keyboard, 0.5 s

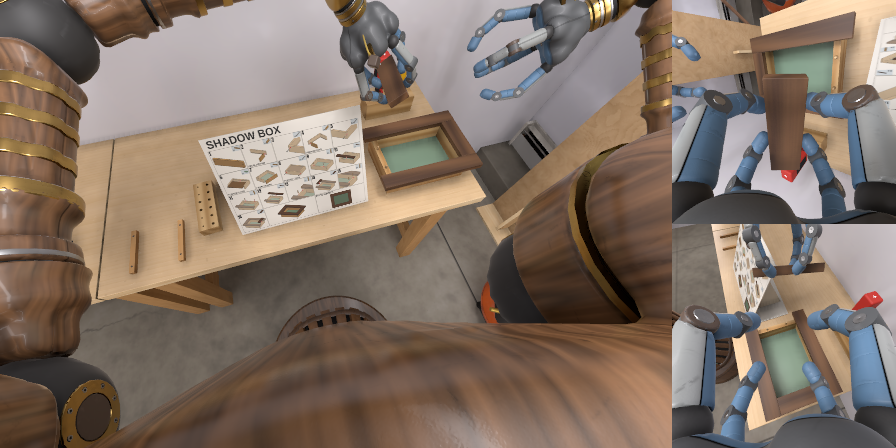R 342 387 579, -80 60 3, 46 58 68, 87, tips 0 -53 178, 54 0 179, 0 53 178, -53 0 179. L 139 422 584, 58 81 5, -47 38 -79, 65, tips 0 46 178, 39 -2 178, 2 -38 178, -44 2 178. Base. Camera 743, 0 91 42, 100 0 0

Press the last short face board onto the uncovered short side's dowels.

R> d70 f3 s10 k1 q1 l11 L> d34 f49 s14 k2 q4 j20 x15
